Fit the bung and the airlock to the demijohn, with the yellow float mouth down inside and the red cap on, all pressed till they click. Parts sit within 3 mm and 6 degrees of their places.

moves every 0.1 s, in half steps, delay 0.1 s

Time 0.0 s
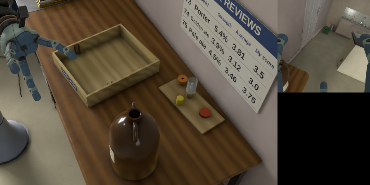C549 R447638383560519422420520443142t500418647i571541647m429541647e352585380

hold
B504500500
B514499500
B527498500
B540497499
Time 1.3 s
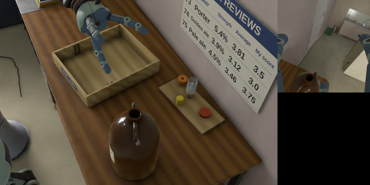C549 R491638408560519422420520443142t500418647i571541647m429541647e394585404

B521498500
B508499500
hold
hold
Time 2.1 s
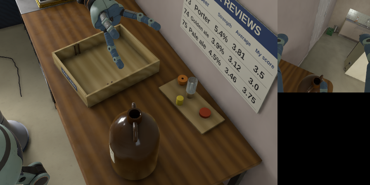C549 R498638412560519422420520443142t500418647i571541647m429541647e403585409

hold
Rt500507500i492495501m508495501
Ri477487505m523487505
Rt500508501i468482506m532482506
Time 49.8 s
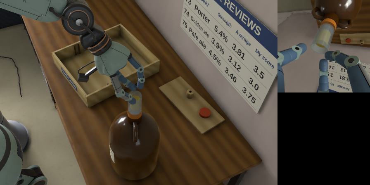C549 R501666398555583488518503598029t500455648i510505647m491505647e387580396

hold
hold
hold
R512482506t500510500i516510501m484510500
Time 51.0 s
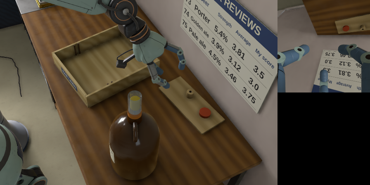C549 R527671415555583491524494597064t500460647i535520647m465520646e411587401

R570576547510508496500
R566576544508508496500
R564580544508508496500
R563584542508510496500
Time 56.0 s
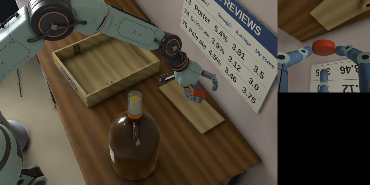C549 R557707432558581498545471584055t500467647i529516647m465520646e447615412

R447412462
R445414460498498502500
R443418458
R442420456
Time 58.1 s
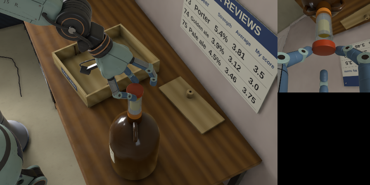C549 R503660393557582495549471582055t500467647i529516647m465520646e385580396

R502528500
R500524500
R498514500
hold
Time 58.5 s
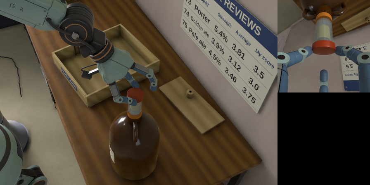C549 R504665393557582494549472582055t500467647i529516647m465520646e388580396

R500500500
hold
Rt500493500i506503500m501499500
Rt500491500
hold
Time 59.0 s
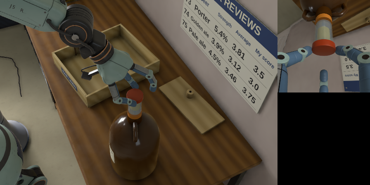C549 R504666393557582494549472582060t500463647i532517646m466520646e388580396

Rt500495500i505503500
Rt500500499i501502500
Ri500501500
Rt500502499
Rt500501500i499500500
hold
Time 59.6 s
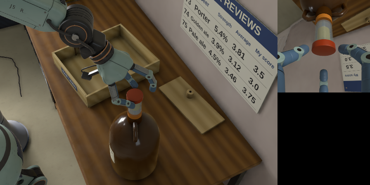C549 R504666393557582494549472582064t500460646i535520646m466520646e388580396

hold
R502486502
R502474508
R503478526
R504490542
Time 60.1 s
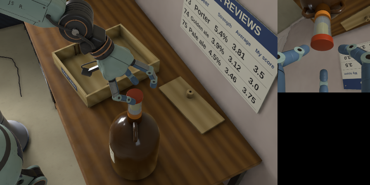C549 R504662396557582494549472582063t500460647i535520646m466520646e387580396

R507502538
R503510524502500500500
R502516508
R504520502
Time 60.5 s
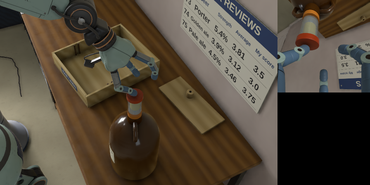C549 R505662401557582494549472582063t500461646i535520646m466520646e388581396

R506526502t500499501
R508532502t500497502
R510536504
R510538504t500497503
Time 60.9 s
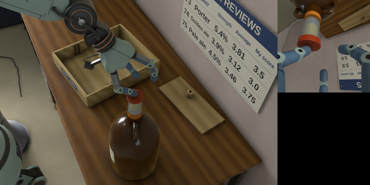C549 R505663400557582493549473583061t500464645i535520646m466520646e389581396

R512538506
R512536508
R510524508t500494503
R508510508t500493503
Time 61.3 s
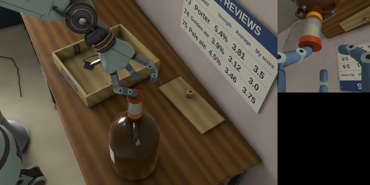C549 R504664400556582491550475583060t500466645i535520646m466520646e390581396

R506494508t500491503
R502480506t500491502
R500480502t500492501
Rt500500499
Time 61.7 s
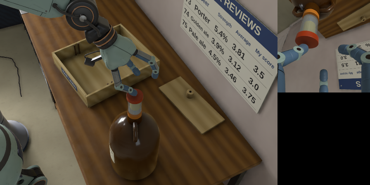C549 R505661401556582494549472582066t500457648i535520646m466520646e388581396

Rt500504499
Rt500506499
hold
R500508500
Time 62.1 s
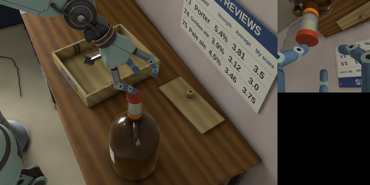C549 R505660401557582495549471582064t500459647i535520646m466520646e387580396

R500518502
R502524500
R504524498
R506528500
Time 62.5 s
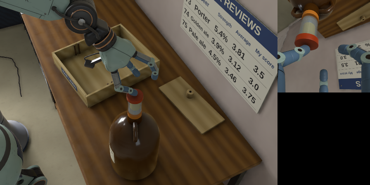C549 R505663401557582494549472582062t500462646i535520646m466520646e388581396

R508534502t500496502
R510540502
R512542504t500495503
R514542506
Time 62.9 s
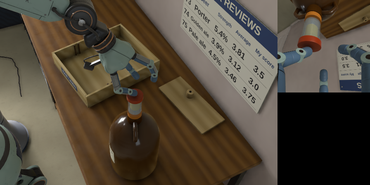C549 R504664400557582492549474583059t500467643i535520646m466520646e390581396

R514538508t500493503
R512524510
R508508510t500492503
R506490508t500493503
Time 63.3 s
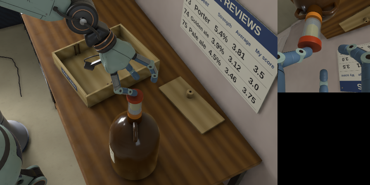C549 R505664401556582492550474583060t500465644i535520646m466520646e390581396

R502476506t500495503
R498478502t500497502
R498488500
hold
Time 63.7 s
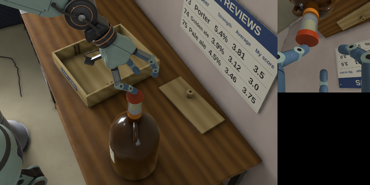C549 R505660401557582494549472582064t500459647i535520646m466520646e388581396

hold
R490486500t500495499i505503500m494503500
R474472497t500483499i515509500m484509500
R452464494t500479499i519511500m480512500
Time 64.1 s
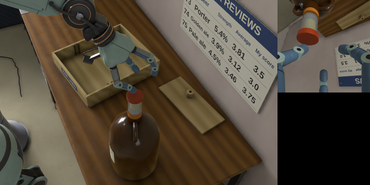C549 R503657401557582495549471582075t500454647i539522647m461522647e384580395

R436462494t500483500
R430462493
R434464496
R450472496
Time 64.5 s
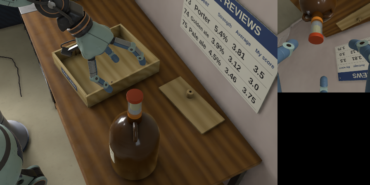C549 R488649400557582495549471582109t500437647i554531647m446531647e368580393

R466484497
R484494497
hold
R502500500
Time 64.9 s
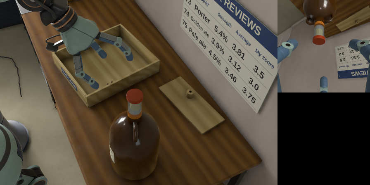C549 R484646399557582495549471582109t500437647i554531647m446532646e363581392

hold
hold
hold
hold
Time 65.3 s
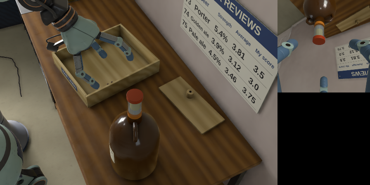C549 R484646399557582495549471582109t500437647i554531647m446532646e363581392

hold
hold
hold
hold
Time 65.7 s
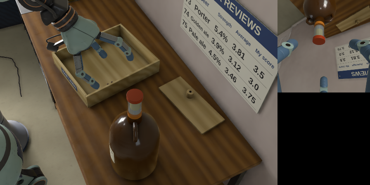C549 R484646399557582495549471582109t500437647i554531647m446532646e363581392

hold
hold
hold
hold
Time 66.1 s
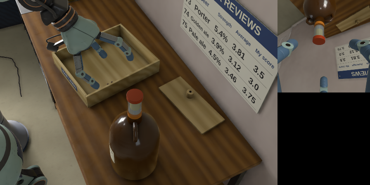C549 R484646399557582495549471582109t500437647i554531647m446532646e363581392

done
